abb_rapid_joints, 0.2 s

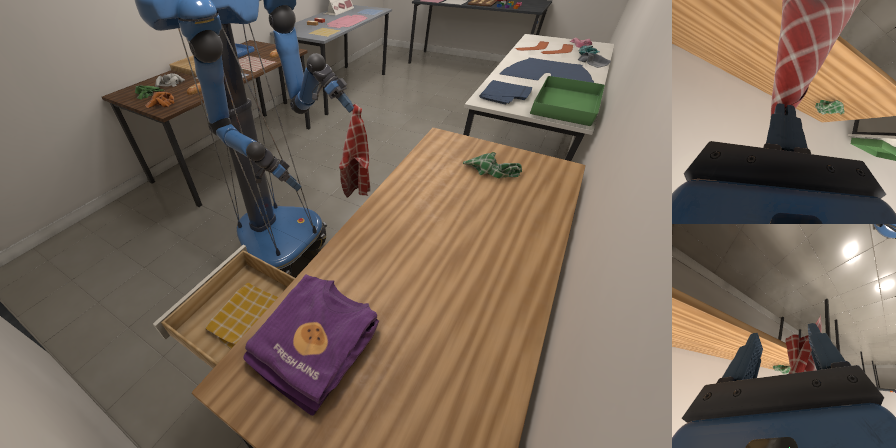R joints 16 -21 119 31 -77 -79, 400 -192 907, 47 39 -79, -82 53 -22, 65. L joints -27 11 136 -20 -101 34, 522 75 1173, 74 0 -68, -23 94 -25, 2. Torso joints 767. Base. Camera 1247 -1082 1798, -42 59 -68, 83 55 -4
T_ROB_R: MoveAbsJ [16.4,-21.1,118.7,31.4,-76.5,-79.2], vmax, fine, tool0;
T_ROB_R: g_MoveTo 65.2;
T_ROB_L: MoveAbsJ [-26.8,10.7,135.6,-19.7,-101.4,34.4], vmax, fine, tool0;
T_ROB_L: g_MoveTo 2.5;
Set_torso [766.8];
Set_base [0.0,0.0,0.0];

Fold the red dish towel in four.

T_ROB_R: MoveAbsJ [15.9,-21.6,118.2,32.0,-75.3,-77.4], vmax, fine, tool0;
T_ROB_L: MoveAbsJ [-26.8,10.7,135.8,-19.9,-101.2,43.1], vmax, fine, tool0;
T_ROB_L: g_MoveTo 0.5;
Set_base [0.0,0.1,0.0];
